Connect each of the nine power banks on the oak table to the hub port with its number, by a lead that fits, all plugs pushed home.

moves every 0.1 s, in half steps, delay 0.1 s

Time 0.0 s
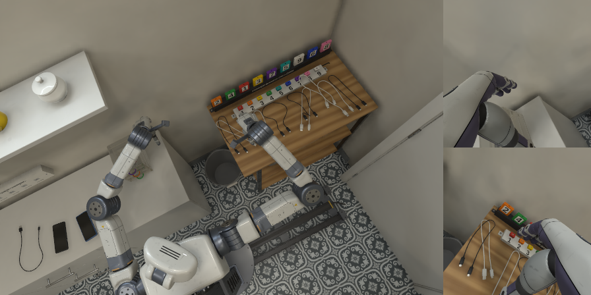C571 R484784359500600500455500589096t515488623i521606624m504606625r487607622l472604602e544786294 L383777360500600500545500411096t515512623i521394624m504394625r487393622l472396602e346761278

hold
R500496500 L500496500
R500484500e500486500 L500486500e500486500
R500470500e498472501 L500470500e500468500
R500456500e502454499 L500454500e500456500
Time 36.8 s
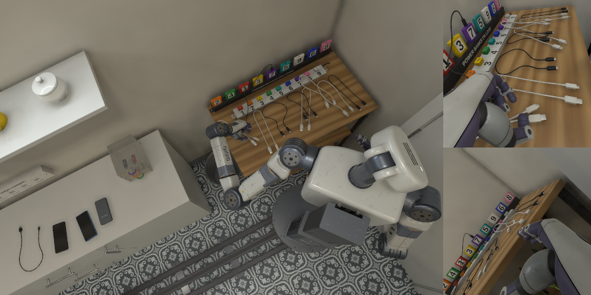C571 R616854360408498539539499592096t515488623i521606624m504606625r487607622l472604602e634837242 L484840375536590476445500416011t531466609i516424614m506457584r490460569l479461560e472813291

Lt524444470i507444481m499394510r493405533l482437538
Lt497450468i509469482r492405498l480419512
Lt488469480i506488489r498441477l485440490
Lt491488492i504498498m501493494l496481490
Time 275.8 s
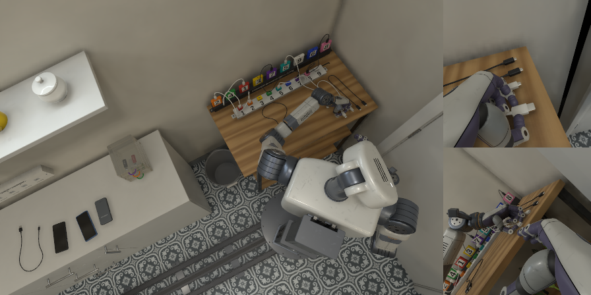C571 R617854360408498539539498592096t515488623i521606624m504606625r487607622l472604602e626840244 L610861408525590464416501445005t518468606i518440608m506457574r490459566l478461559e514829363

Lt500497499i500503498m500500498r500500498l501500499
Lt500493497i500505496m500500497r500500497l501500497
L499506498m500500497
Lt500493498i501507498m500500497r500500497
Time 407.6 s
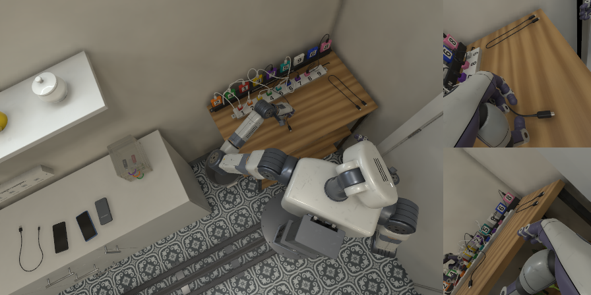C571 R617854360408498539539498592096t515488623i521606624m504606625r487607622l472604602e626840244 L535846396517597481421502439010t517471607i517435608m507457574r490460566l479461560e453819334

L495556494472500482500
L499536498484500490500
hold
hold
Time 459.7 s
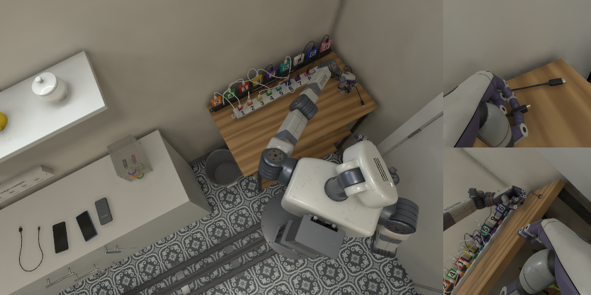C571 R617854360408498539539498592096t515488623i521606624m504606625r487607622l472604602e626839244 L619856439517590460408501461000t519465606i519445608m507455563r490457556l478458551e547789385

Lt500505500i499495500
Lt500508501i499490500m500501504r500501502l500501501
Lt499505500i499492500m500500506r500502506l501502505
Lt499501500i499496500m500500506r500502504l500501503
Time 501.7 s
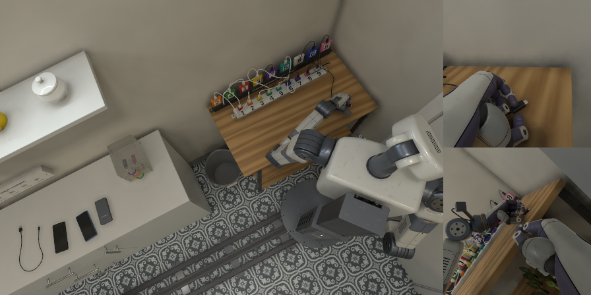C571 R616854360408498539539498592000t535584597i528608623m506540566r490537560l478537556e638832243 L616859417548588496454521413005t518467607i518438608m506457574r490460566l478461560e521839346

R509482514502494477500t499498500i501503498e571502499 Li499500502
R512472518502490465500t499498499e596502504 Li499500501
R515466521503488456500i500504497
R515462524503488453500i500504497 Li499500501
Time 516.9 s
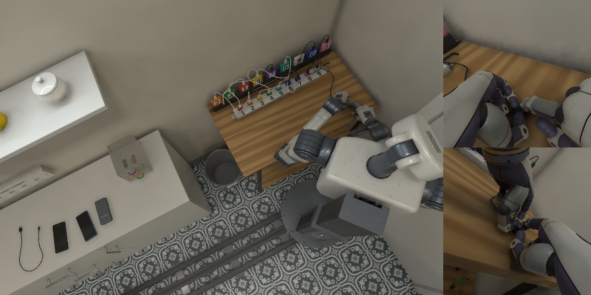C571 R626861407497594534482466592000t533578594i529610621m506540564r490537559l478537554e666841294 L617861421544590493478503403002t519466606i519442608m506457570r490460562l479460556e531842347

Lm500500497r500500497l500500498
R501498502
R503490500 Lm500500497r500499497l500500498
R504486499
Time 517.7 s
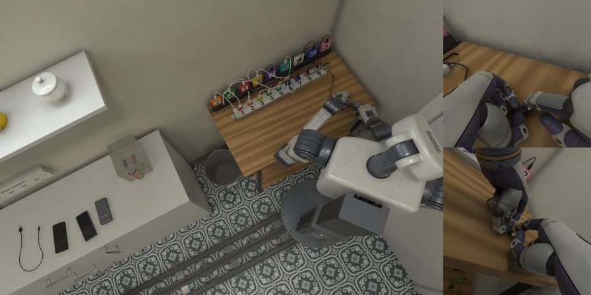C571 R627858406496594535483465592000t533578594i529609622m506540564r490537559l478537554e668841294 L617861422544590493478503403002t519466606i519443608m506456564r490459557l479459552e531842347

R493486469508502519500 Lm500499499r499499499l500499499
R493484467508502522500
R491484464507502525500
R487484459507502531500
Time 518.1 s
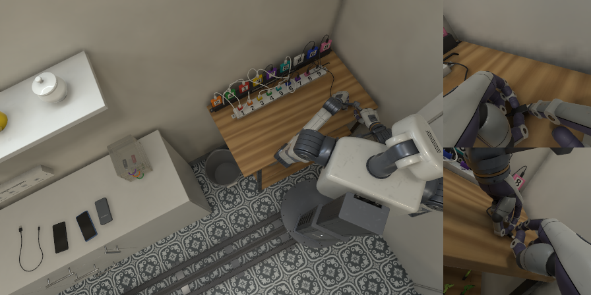C571 R626855400484591539489459591000t533578594i529610622m506540564r490537559l478537554e668841287 L617861421544590493478503403003t519466606i519443608m506455563r490458556l478458551e531842347

R481484451506500536500
R480484447504500540500
R479486442502500547500
R476492439500498554500
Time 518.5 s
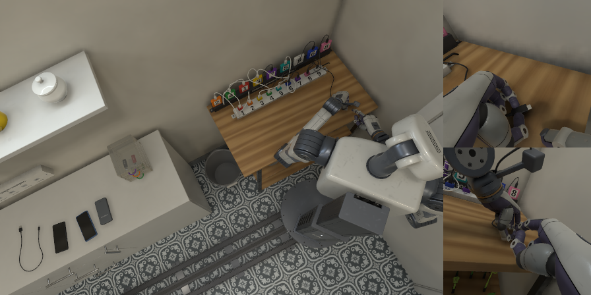C571 R621851390463582543501454589000t533578594i529610622m506540564r490537559l478537554e669840274 L617861421544590493478503403003t519466606i519443608m506455562r490458556l478458551e531842347

R477494437497498559500
R478498435493498565500
R481500436492500569500
R488506440490500570500 L500500500
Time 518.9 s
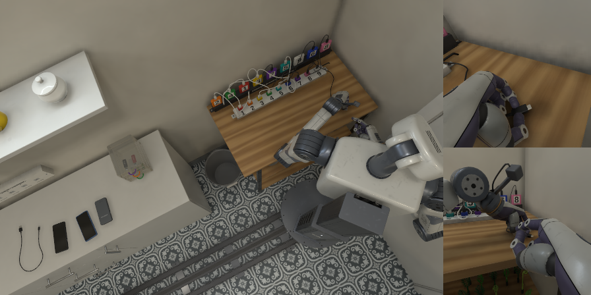C571 R615849377432561541518460590000t533578594i529610622m506540564r490537559l478537554e674836261 L617861421544590493478503403003t519466606i519443608m506455562r490458556l478458551e531842347

R493510444489500571500 L500496500
R502516452488500567500 L500490500
R509520457487502563500 L501482502t501494497i501507496r500499500
R515522465489502556500 L501478502t501496498i500505497
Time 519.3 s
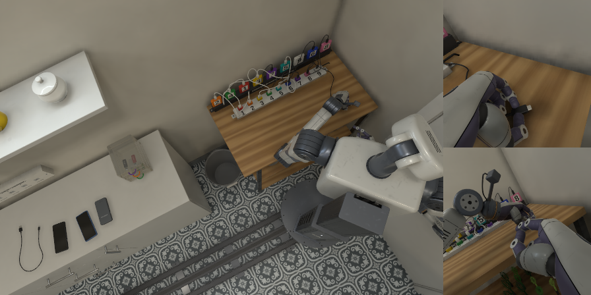C571 R613850367411527538533479592000t533578594i529610622m506540564r490537559l478537554e689828258 L617859421544590493478503403003t518466606i519443608m506455562r490458556l478458551e531842348

R514522470492502548500 L500478500
R500502500500500503500 L501508502
L501516502
hold
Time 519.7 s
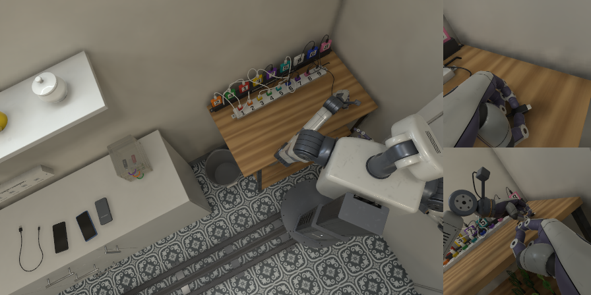C571 R613850365410521538535483592000t533578594i529610622m506540564r490537559l478537554e693826260 L617858421544590493478503403003t519466606i518443608m506455562r490457556l478458551e531841348

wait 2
R497502500500500500500
R492502496
R485500494
R487498493
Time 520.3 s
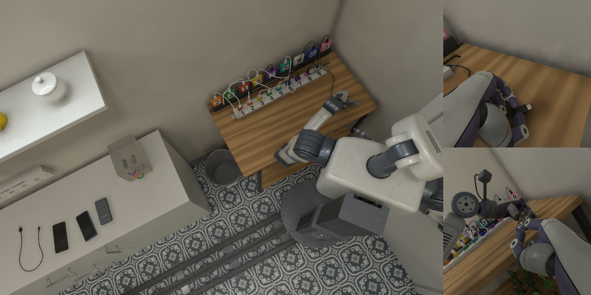C571 R612851365410520538535484592000t533578594i529610622m506540564r490537559l478537554e693826260 L617859422544590493478503403003t519466606i518443608m506455562r490457556l478458551e531841348

hold
hold
hold
hold
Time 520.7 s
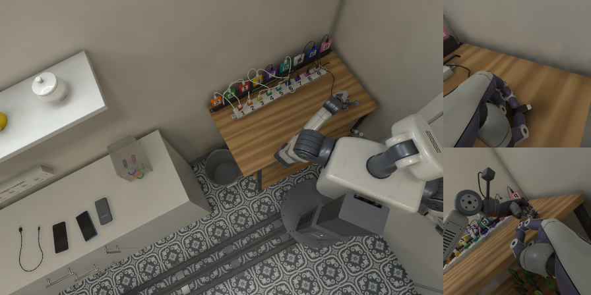C571 R611850364410520538535483592000t533578594i529610622m506540564r490537559l478537554e691826259 L617859421544590493478503403003t519466606i518443608m506455562r490457556l478458551e531841348

hold
hold
hold
hold
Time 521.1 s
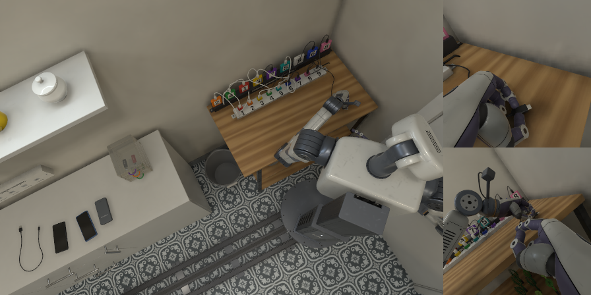C571 R611850364410520538535483592000t533578594i529610622m506540564r490537559l478537554e691826259 L617859421544590493478503403003t519466606i518443608m506455562r490457556l478458551e531841348

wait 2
Re486504489
Re478506482
Re475508482
Re480506485
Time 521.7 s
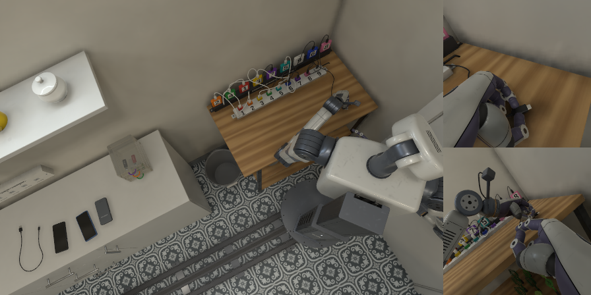C571 R611850364410520538535483592000t533578594i529610622m506540564r490537559l478537554e689827257 L617859421544590493478503403003t519466606i518443608m506455562r490457556l478458551e531841348

hold
Re483504488
hold
Re481506487
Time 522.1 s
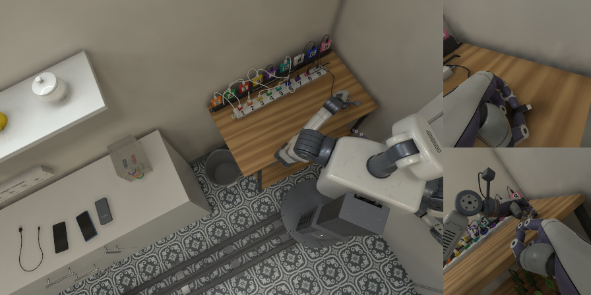C571 R611850364410520538535483592000t533578594i529610622m506540564r490537559l478537554e686828255 L617859422544590493478503403003t519466606i518443608m506455562r490457556l478458551e531841348

hold
Re481504490
Re481504490
hold
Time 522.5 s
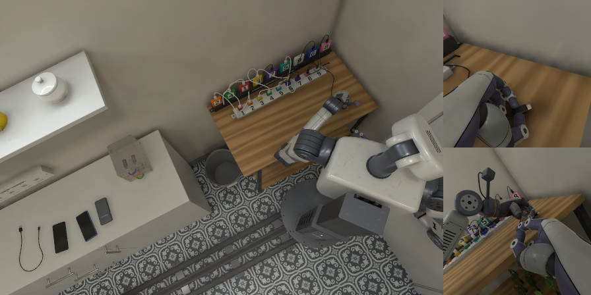C571 R611850364410520538535483592000t533578594i529610622m506540564r490537559l478537554e683829253 L617859422544590493478503403003t519466606i518443608m506455562r490457556l478458551e531842348

Re481504490
Re478504489
Re474506487
Re477506488
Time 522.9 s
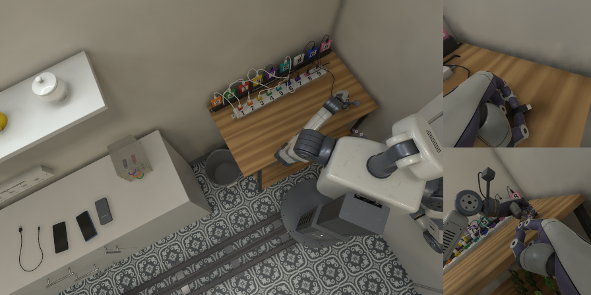C571 R611850364410520538535483592000t533578594i529610622m506540564r490537559l478537554e679830250 L617859421544590493478503403003t519466606i518443608m506455562r490457556l478458551e531841348

hold
hold
hold
L498476501501502502500
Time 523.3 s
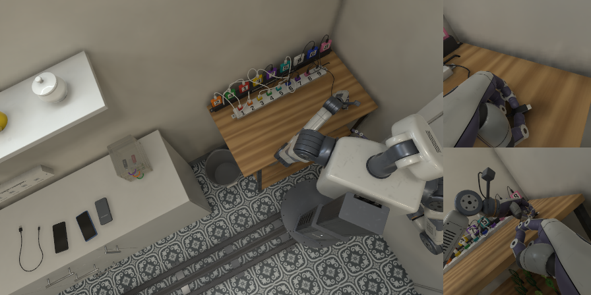C571 R611850364410520538535483592000t533578594i529610622m506540564r490537559l478537554e676830249 L617859421544590493478503403003t519466606i518443608m506455562r490457556l478458551e531842348

L495452507505504506500
L481434524515514516500t499496498
L465434539526528525500
L446438557535542531500
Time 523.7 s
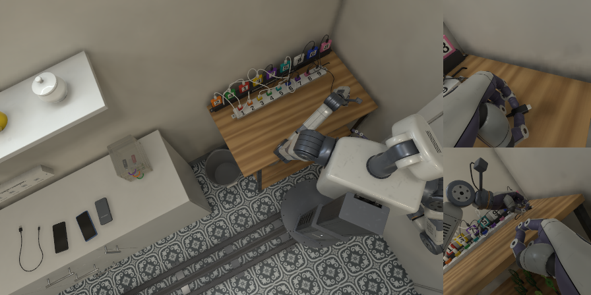C571 R611850364410520538535483592000t533578594i529610622m506540564r490537559l478537554e676830249 L615849424537593497471508405003t519466606i518443608m506455562r490457556l478458551e531840353

L435446566542550530500
L424452575548554528500
L418456577550554526500i501506497
L415456577550546526500t500495498
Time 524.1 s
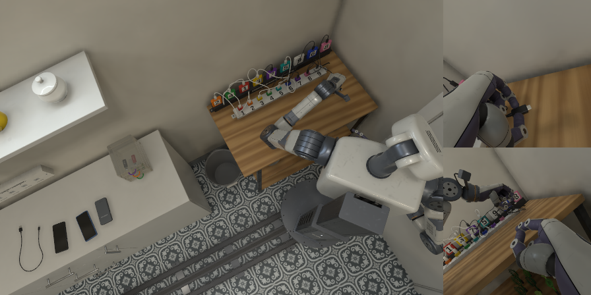C571 R611850364410520538535483592000t533578594i529610622m506540564r490537559l478537554e676830249 L601839438519597516439525425003t518466606i518443608m506455562r490457556l478458551e515830368

L417456578550536529500t500494497i501508496
L418458577549524535500t501492496i502508495
L420458579547514539500i502509494
L421460577544504544500t500490496i502510494
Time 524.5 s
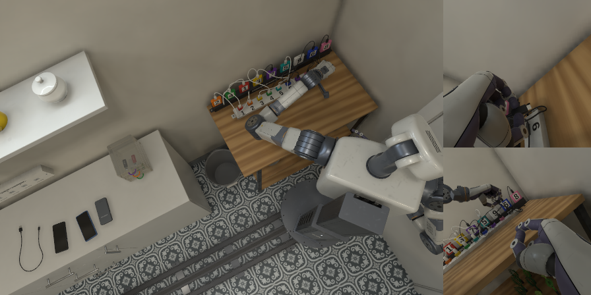C571 R611850364410520538535483592000t533578594i529610622m506540564r490537559l478537554e676830249 L584830455506589544418530451003t519466606i519443608m506455562r490457556l478458551e497815376

L422460579541496547500t500492496i501509495
L425464579536492551500t500495498i501506497
L426472581535492552500t500496498i501505497
L434494577532498552500
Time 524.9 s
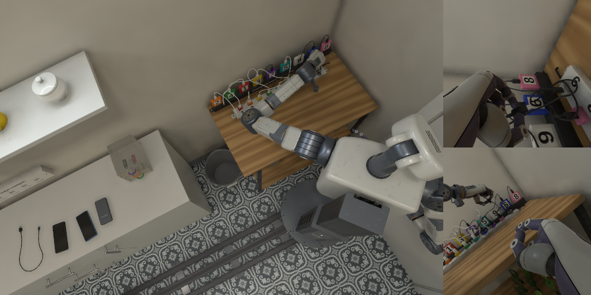C571 R611850364410520538535483592000t533578594i529610622m506540564r490537559l478537554e676830249 L568822471478572566412514455003t519466607i518443608m506455562r490457556l478458551e493807380

L446516570528506544500
L462532557523510535500
L474534541519510523500
L488524523510508512500
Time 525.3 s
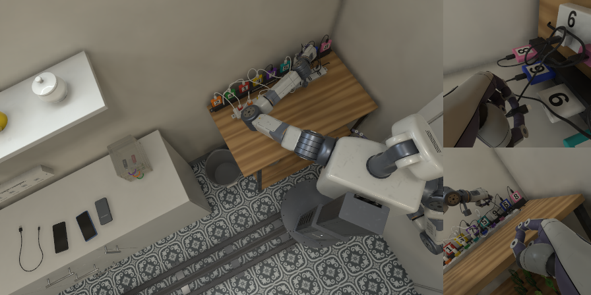C571 R611850364410520538535483592000t533578594i529610622m506540564r490537559l478537554e676830249 L557824485463550579409497460003t518466607i518443608m506455562r490457556l478458551e493804383

hold
hold
hold
hold
L500510500504496499500
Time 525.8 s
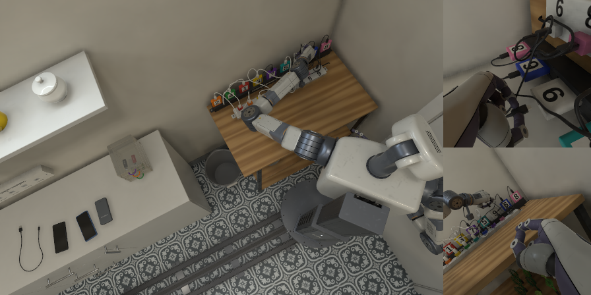C571 R611850364410520538535483592000t533578594i529610622m506540564r490537559l478537554e676830249 L556826487464546581408495462003t518466607i518443608m506455562r490457556l478458551e493804383

L503518500507494499500
L502518499
L500506500503498500500
hold
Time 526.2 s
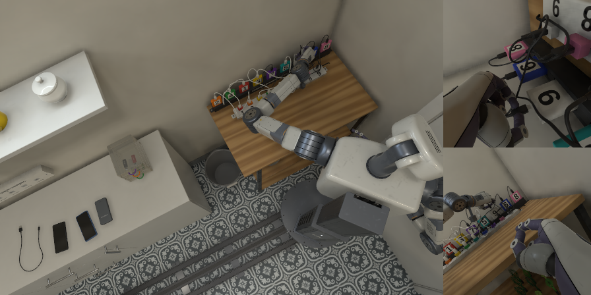C571 R611850364410520538535483592000t533578594i529610622m506540564r490537559l478537554e676830249 L556829487462544581409496459003t518466607i518443608m506455562r490457556l478458551e495807381

hold
hold
L500504500
L500506500
hold
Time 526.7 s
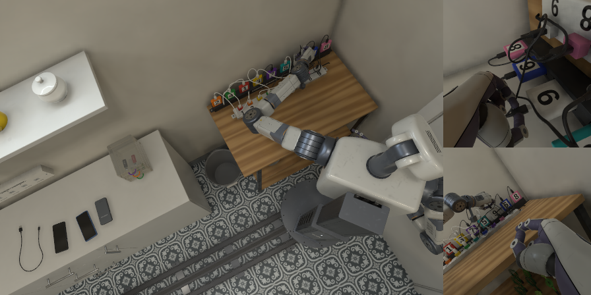C571 R611850364410520538535483592000t533578594i529610622m506540564r490537559l478537554e676830249 L556829487462544581409496459003t518466607i518443608m506455562r490457556l478458551e495808381

hold
hold
L500504500
L500506500
L500508500
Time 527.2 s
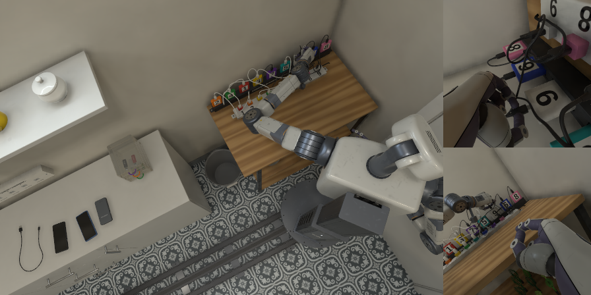C571 R611850364410520538535483592000t533578594i529610622m506540564r490537559l478537554e676830249 L556829487462544581409496459003t518466606i518443608m506455562r490457556l478458551e495808381

L500510500t500495498i501506497
Lt501494497i502507496
Lt502492496i502509495
Lt502491496
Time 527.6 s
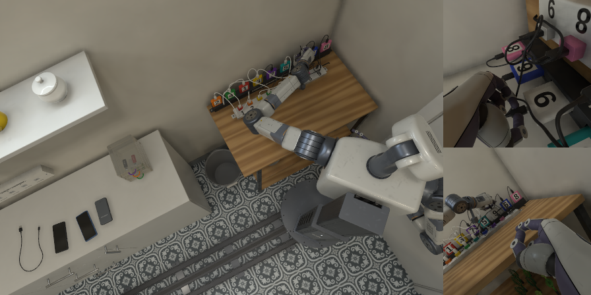C571 R611850364410520538535483592000t533578594i529610622m506540564r490537559l478537554e676830249 L556830487462543582409496459003t517466606i518443608m506455562r490457556l478458551e495809380

Lt502490495i502510494
Lt501488494i502512494
hold
hold
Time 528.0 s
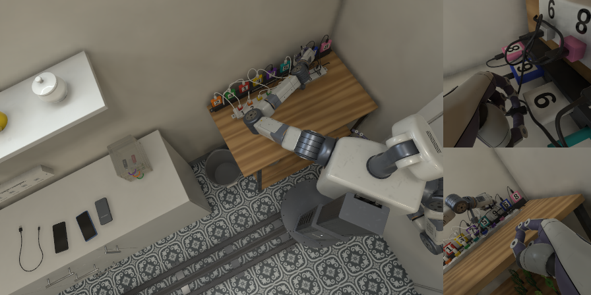C571 R611850364410520538535483592000t533578594i529610622m506540564r490537559l478537554e676830249 L557830487462544582409496459002t517466606i523443608m506455562r490457556l478458551e495809381

Li494510494
hold
hold
Lt503490495
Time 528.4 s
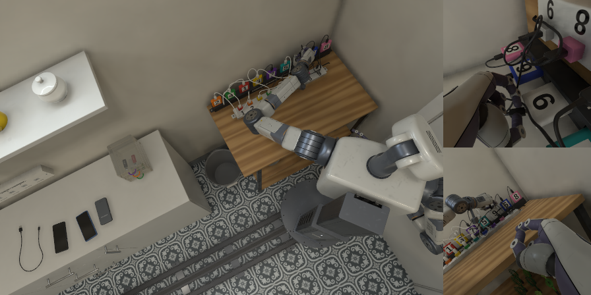C571 R611850364410520538535483592000t533578594i529610622m506540564r490537559l478537554e676830249 L556831487462544581409496459001t516465606i522443609m506455562r490457556l478458551e495809380

Lt502493497i500509495
Lt502494497i500508496
hold
hold
